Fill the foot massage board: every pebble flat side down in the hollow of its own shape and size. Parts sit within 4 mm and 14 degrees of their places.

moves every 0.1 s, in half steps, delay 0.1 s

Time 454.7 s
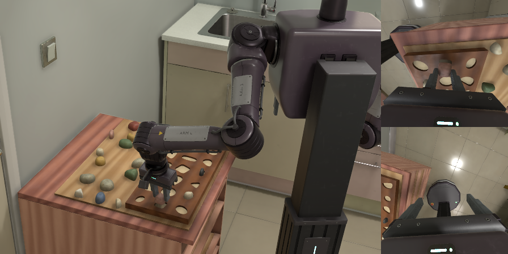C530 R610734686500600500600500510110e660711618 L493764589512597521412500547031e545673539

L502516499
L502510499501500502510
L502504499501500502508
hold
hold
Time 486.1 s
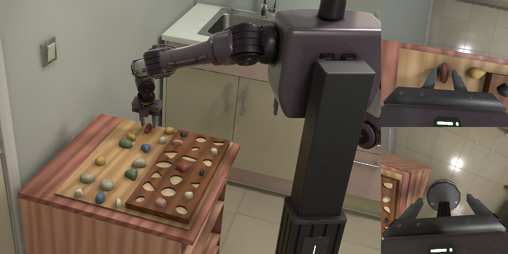C530 R609734686500600500600500510110e661711617 L474771713506597524597500475037e488666634

L502504496
L503500498
hold
hold
hold
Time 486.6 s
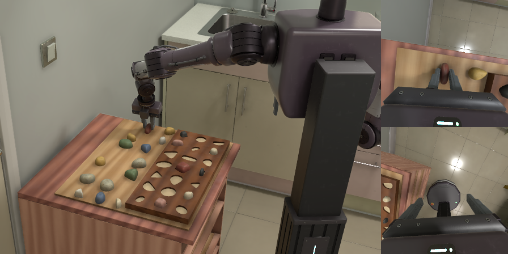C530 R609734686500600500600500510110e661711617 L474772713506597523597500475022e489667634

L502498499
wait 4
L502498496
hold
hold
hold
L504482495
L505464494500498500500
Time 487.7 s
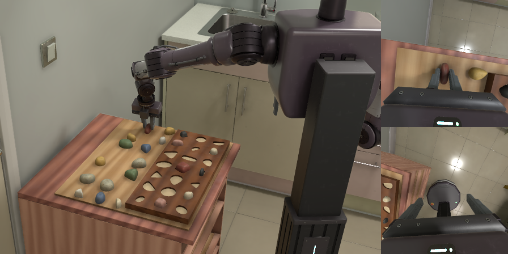C530 R610734686500600500600500510110e661711617 L474772713506597523597500475022e489667634

L512446486500488500500
L522438470500478500500
L540448447500466500500
L554466429500454500500
L562484420500448500500
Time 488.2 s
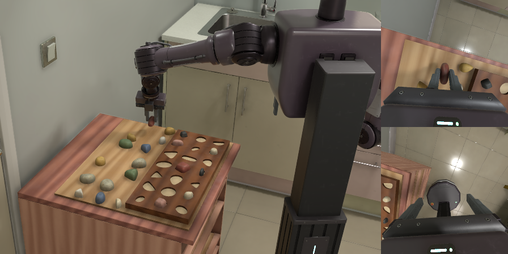C530 R609734686500600499600500510110e661711617 L479760706502597524600500491022e481659622

L564494419502444499500
L564498419502442499500
L562500417499442498500
L561500415499444498500
L563500414499444498500
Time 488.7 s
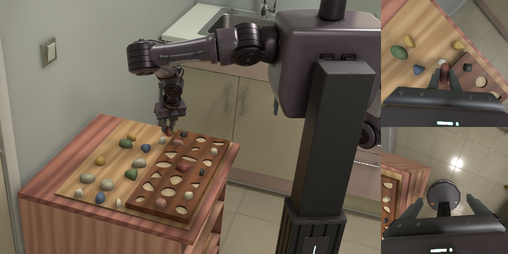C530 R610734686500600500600500510110e660711617 L497758681488597522588500547022e477651608

L563498414500442500500
L561498418500442500500
L554502429500448500500e503514508
L543506442500454500500
L528510464499466498500
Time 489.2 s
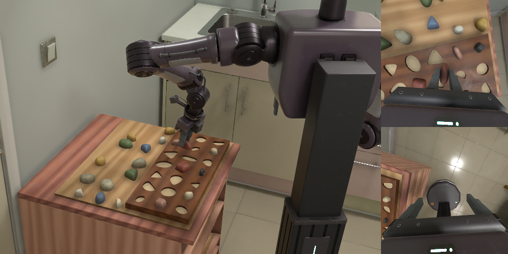C530 R610734686500600500600500510110e660711617 L512759660479597514553499585022e477653607

L516514478497478500500
L508510491500488500500
hold
L502498499500500500500
hold
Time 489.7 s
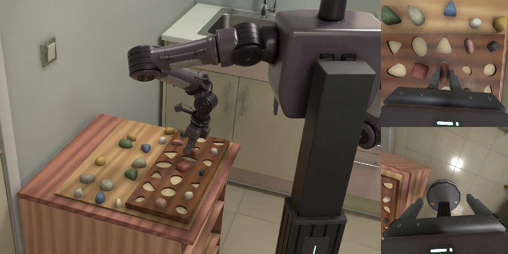C530 R609734686500600500600500510110e660711617 L515761656478597510540500591022e478655608

L502498499
L502500499
L502510499
L502522499500502500500
L502524499
L502520499
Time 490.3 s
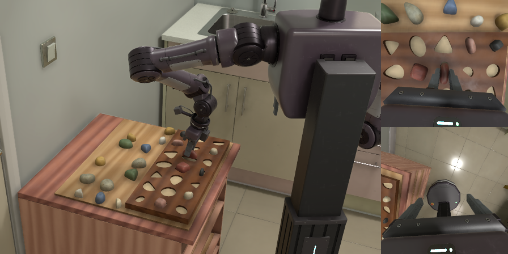C530 R610734686500600500600500510110e660711617 L514765656478597510541500591022e478657608

L502514499
L502510499500500500510
L503504498500500500508
hold
L502498499
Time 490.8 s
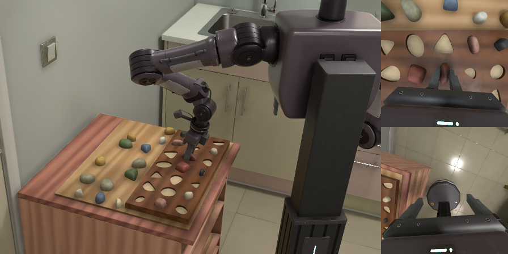C530 R610734686500600500600500510110e660711617 L514768656478597510541500591029e479659609

hold
hold
hold
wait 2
L502484499
L497470500500502500500
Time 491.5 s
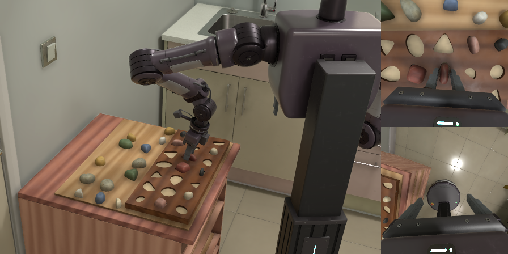C530 R609734686500600500600500510110e660711617 L514767656478597510541500591030e478658608

L480466507498510497500
L461468518497518492518
L439480529494522489500
L424494536493524488500
L419500539494524489500
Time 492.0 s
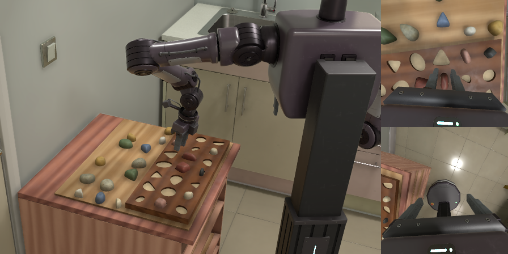C530 R610734686500600500600500510110e660711617 L501761662487599508556500583030e476649605

L421500538493524490500
L420498536493524490500
L422498537493524490500
L435504530491526492500
L450510523492524493500
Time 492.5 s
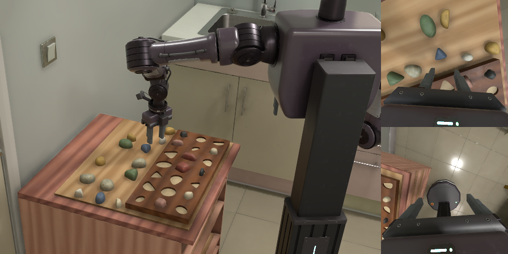C530 R609734686500600500600500510110e660711617 L481761672497600503571500570048e476650608

L468516514495522496500
L486518505497518500500
L497510500
L500500497501502502500
hold
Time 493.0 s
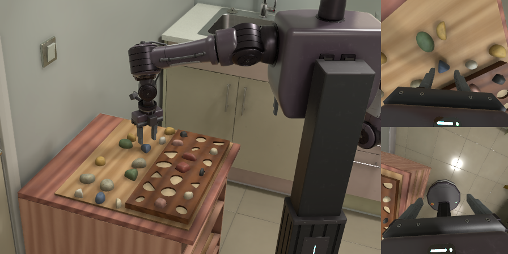C530 R610734686500600500600500510110e660711617 L475765675500600500581500558048e478655613

hold
L502512499
L502526499
L503528498
L502522499
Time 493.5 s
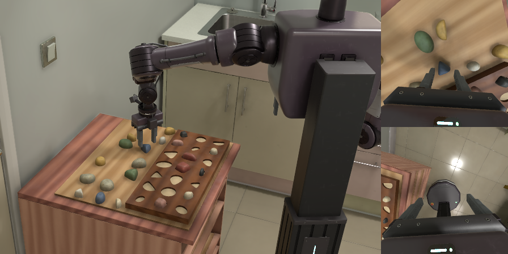C530 R609734686500600500600500510110e660711617 L475770675500600500581500558048e479658614

L503516498
L502510499500500500480
L502506499
hold
hold
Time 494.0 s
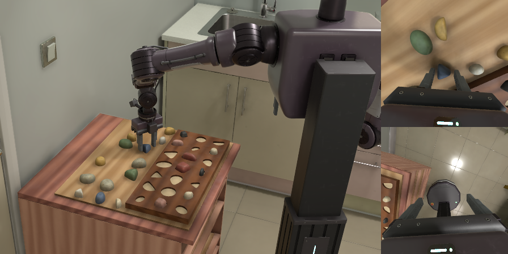C530 R609734686500600500600500510110e660711617 L475773675500600500581500558044e480660615

hold
L503498498
hold
L503498498500500500494
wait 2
L500482497
L504464495500498500500
